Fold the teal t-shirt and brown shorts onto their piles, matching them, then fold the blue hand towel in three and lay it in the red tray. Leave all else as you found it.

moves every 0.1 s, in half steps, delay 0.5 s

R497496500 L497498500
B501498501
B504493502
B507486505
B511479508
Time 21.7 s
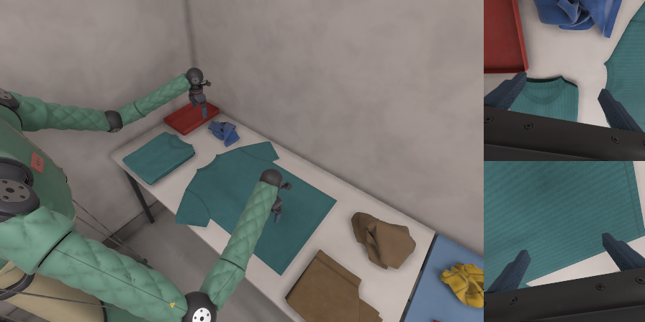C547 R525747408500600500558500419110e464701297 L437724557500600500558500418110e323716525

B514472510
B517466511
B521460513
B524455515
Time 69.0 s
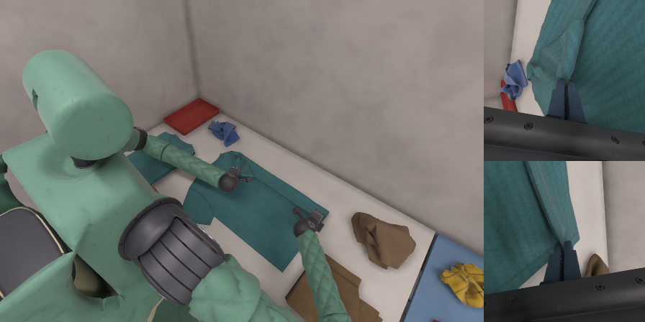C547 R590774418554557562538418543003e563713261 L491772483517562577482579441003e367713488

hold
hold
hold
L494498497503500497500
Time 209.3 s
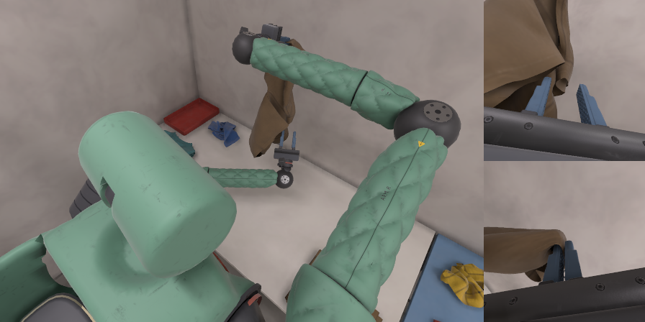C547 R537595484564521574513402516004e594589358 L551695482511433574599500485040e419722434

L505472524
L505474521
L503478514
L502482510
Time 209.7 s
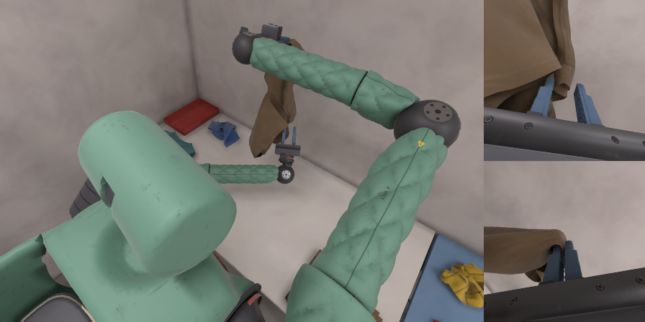C547 R537595484564521574513402516004e594589358 L552691487511433574599500485032e420720436

hold
hold
hold
hold
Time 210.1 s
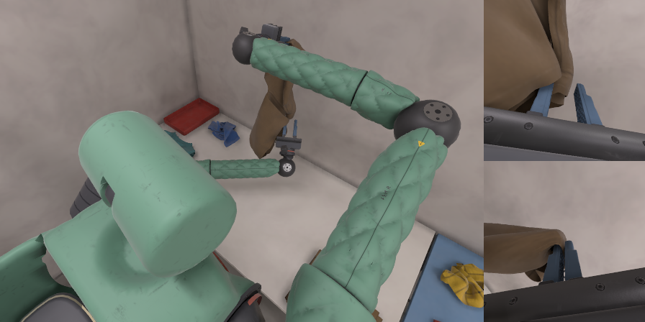C547 R537595484564521574513402516004e594589358 L553686493511433574599500485032e421718438

hold
hold
hold
hold
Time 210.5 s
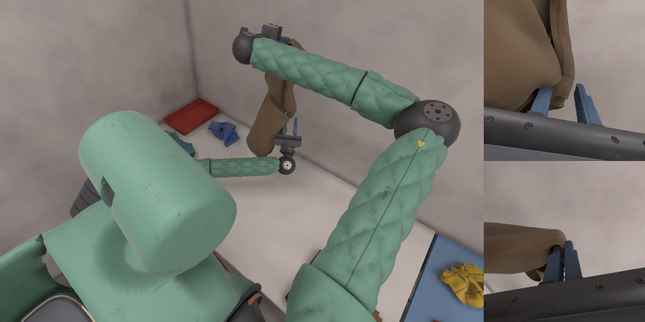C547 R537595484564521574513402516004e594589358 L553685494511433574599500485032e422717439

hold
hold
hold
hold
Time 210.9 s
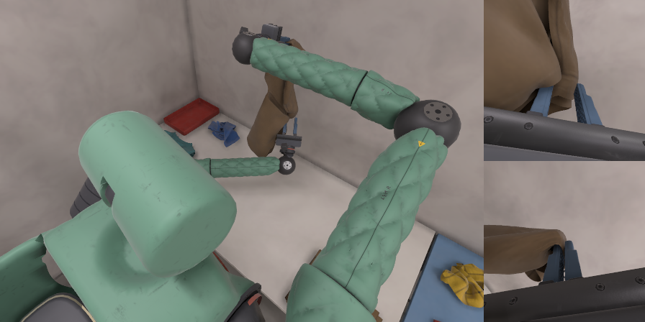C547 R537595484564521574513402516004e594589358 L553685494511433574599500485032e421717439

hold
hold
hold
hold
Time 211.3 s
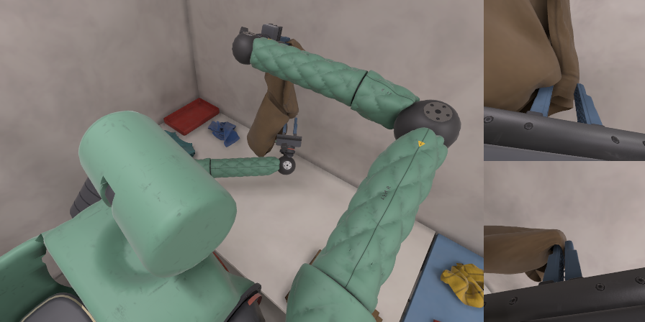C547 R537595484564521574513402516004e594589358 L553685494511433574599500485032e421717439

L500496497500500500484
hold
hold
hold
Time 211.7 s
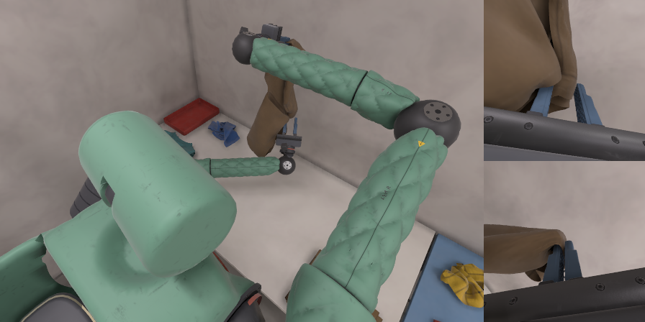C547 R537595484564521574513402516004e594589358 L553685494511433574599500485032e421717439

L501496496501500499484
hold
hold
hold
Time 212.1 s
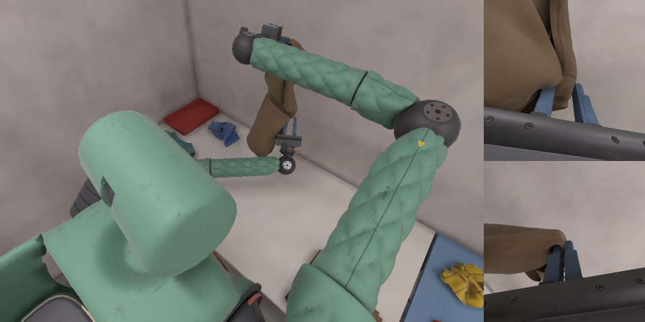C547 R537595484564521574513402516004e594589358 L553685494511434574599500485017e421717439

hold
hold
hold
hold
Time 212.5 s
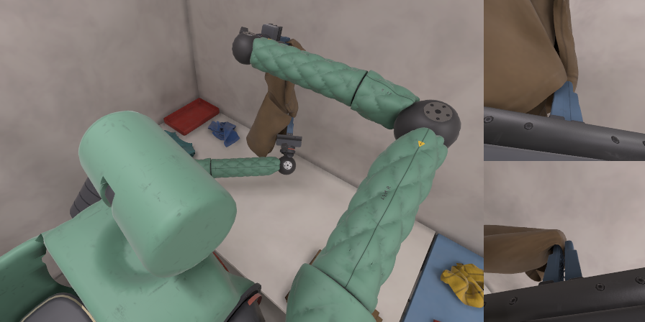C547 R537595484564521574513402516004e594589358 L554685494511433574599499485000e422717439

hold
hold
hold
hold
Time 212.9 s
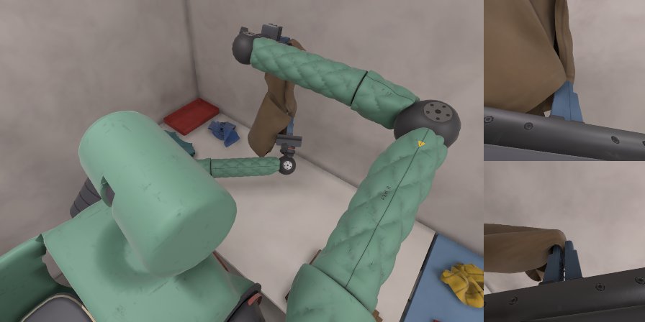C547 R537595484564521574513402516004e594589358 L554685494511433574599499485000e422717439

hold
hold
hold
hold
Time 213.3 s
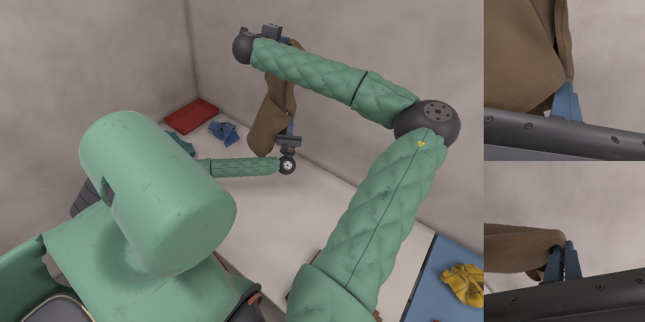C547 R537595484564521574513402516004e594589358 L554685494511433574599499485000e422717439

hold
hold
hold
hold
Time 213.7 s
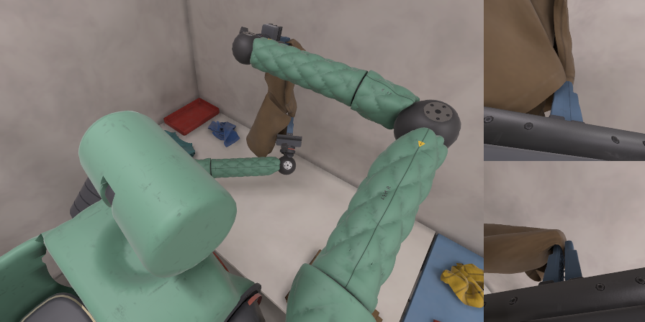C547 R537595484564521574513402516004e594589358 L554685494511433574599499485000e422717439

hold
hold
hold
hold
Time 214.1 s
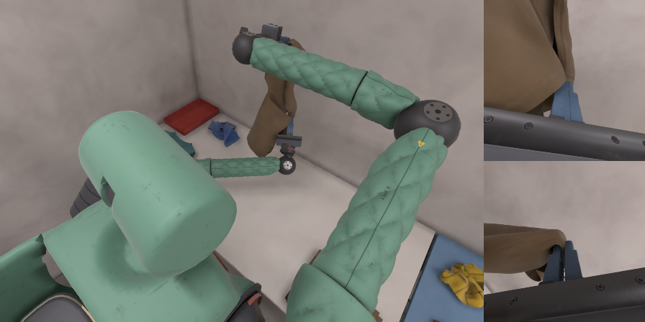C547 R537595484564521574513402516004e594589358 L554685494511433574599499485000e422717439

hold
L500498497501498501523
L503500497501496501540
L504500496500496500540
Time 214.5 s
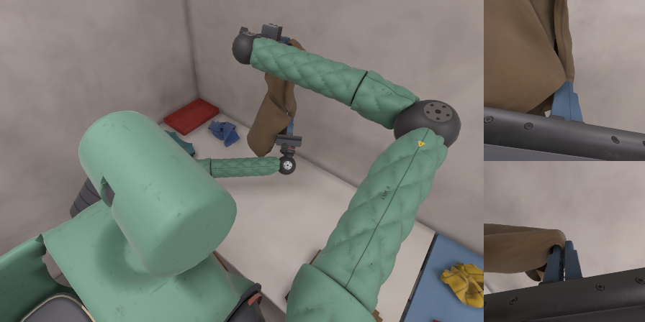C547 R537595484564521574513402516004e594589358 L554685494511433574599499485000e422717439

L504500496500496500500
L501500496500492500500e524500498
L500496497500488500500
L499494496500484500500
L499496496501480501500
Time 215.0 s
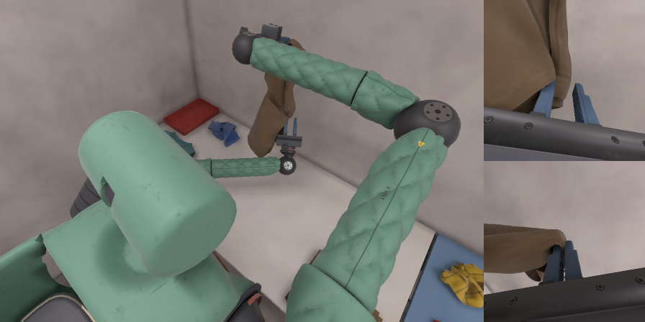C547 R537595484564521574513402516004e594589358 L554685494510433573599500487038e423717439

L499496496503478500500
L499496496503478500500
L499496496503478500500
L499494496503478500500e542502494
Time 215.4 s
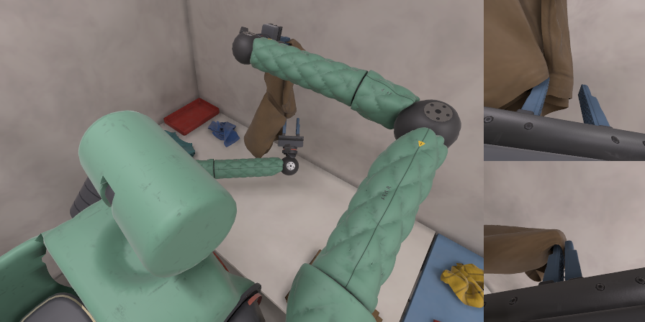C547 R537595484564521574513402516004e594589358 L554685494504433574600500494046e425718438

L498494493501478499500
L497496494500478500500
L500496494501482501500
L499496496501488501500
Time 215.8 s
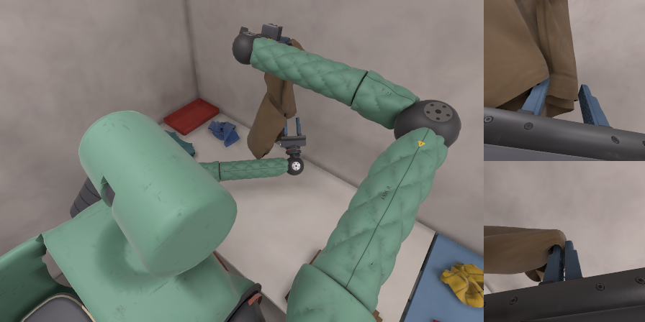C547 R537595484564521574513402516004e594589358 L554685494493432573599500510046e432720436

hold
hold
hold
hold
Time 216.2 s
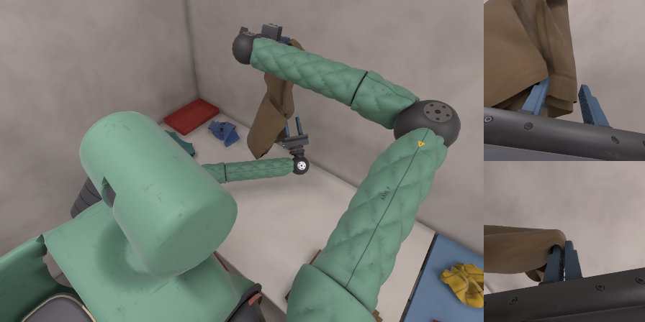C547 R537595484564521574513402516004e594589359 L553685494481431570597500526046e438721434

hold
hold
hold
hold
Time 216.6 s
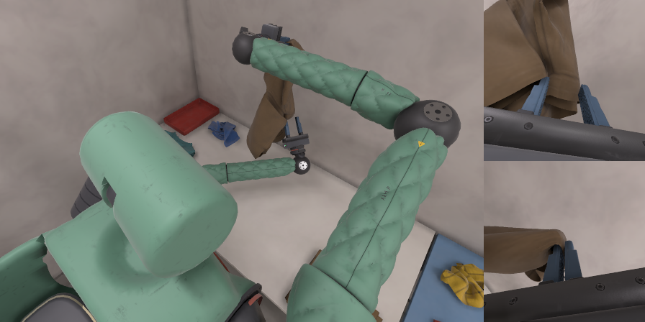C547 R537595484564521574513402516004e594589359 L553685494479431569596500530046e440721433

hold
hold
hold
hold
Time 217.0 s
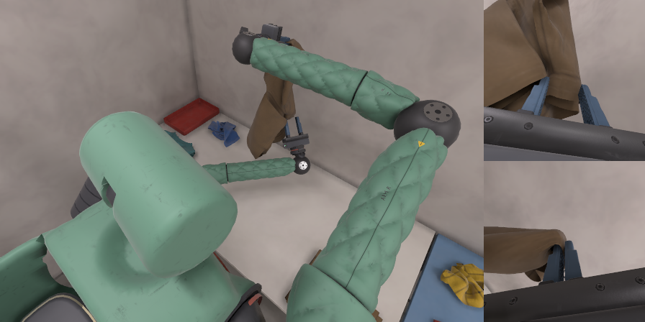C547 R537595484564521574513402516004e594589359 L553685494479431569596500529046e440721433

hold
hold
hold
hold
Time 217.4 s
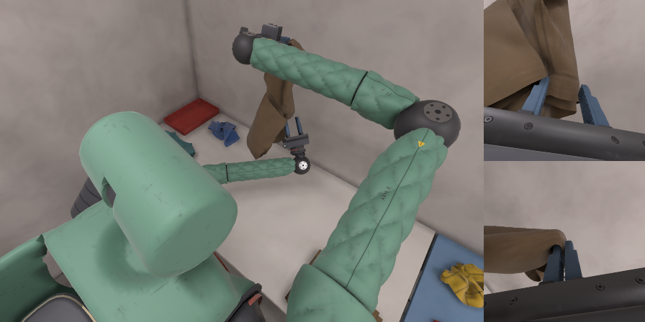C547 R537595484564521574513402516004e594589359 L553685494479431569596500529046e440721433

hold
hold
hold
hold
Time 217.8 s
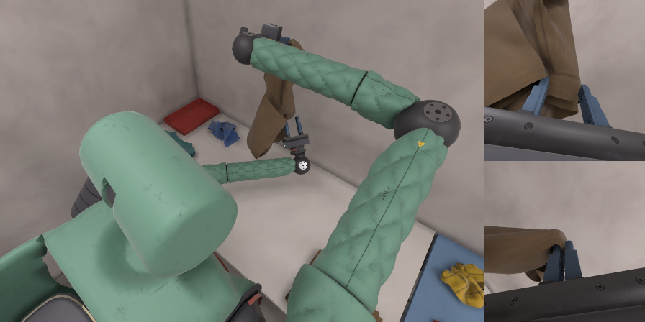C547 R537595484564521574513402516004e594589359 L553685494479431569596500529046e440721433

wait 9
L504504493503502500500
L507514487506504500500
L508526483507506501500e513500496
L510532481507508501500e511500497
L507526484511512497500
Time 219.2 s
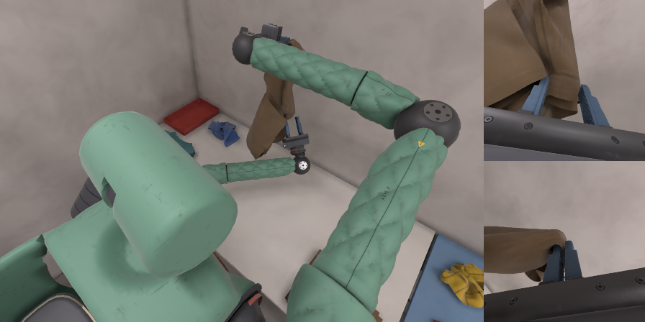C547 R537595484564521574513402516004e594589359 L553685494479431569596500529046e440721433

L504520487517518491500
L501512493518522487500
L500506494518522484500
L500504494520522483500
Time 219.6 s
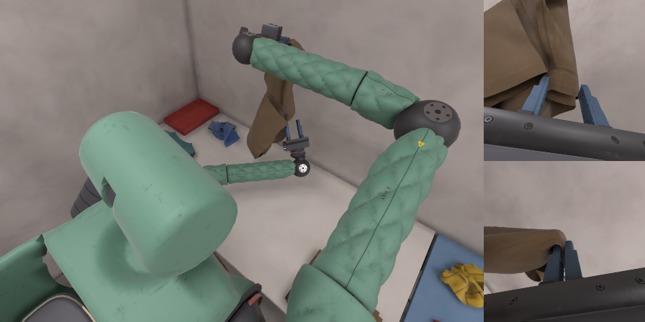C547 R537595484564521574513402516004e594589359 L555689492481429567596500527046e440721433

L500502494520522483500
L500502497518522484500
L500502497520524483500
L499502499518522481500e532506484
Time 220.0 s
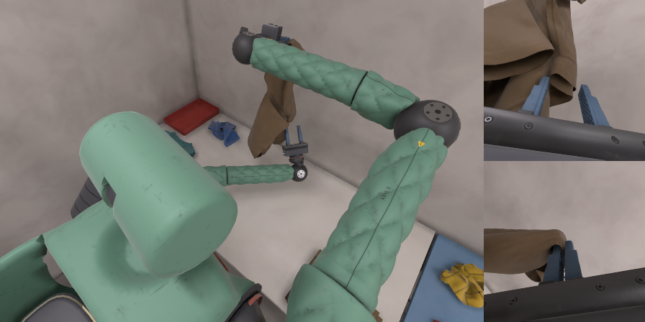C547 R537595484564521574513402516004e594589359 L556695490485423561599492514046e440721433

L497500500518522481500
L499500499518522484500e536508482
L499496501518522484500e541510478
L499498501514518486500e538508478
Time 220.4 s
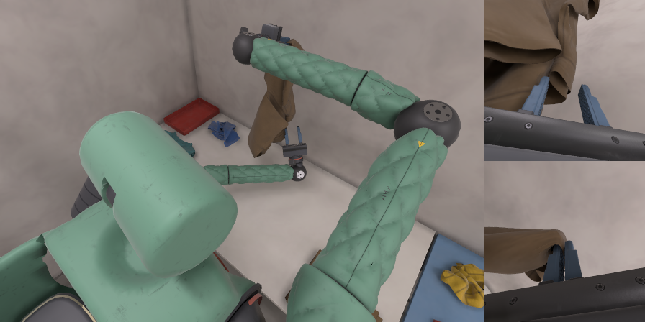C547 R537595484564521574513402516004e594589359 L555696490484416552597478495046e442720434

L499494501510512490500
Le527502490
hold
L500496497500500500500
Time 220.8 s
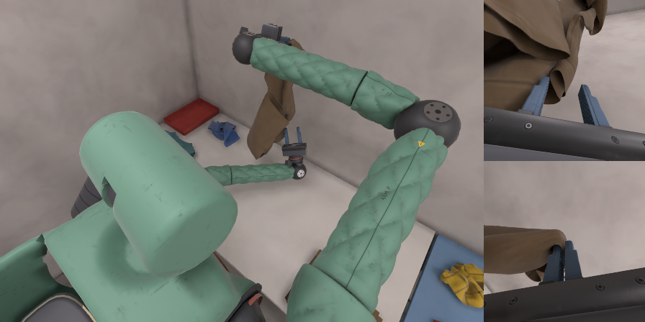C547 R537595484564521574513402516004e594589359 L555697490480412543591467474046e446721432

hold
hold
hold
hold
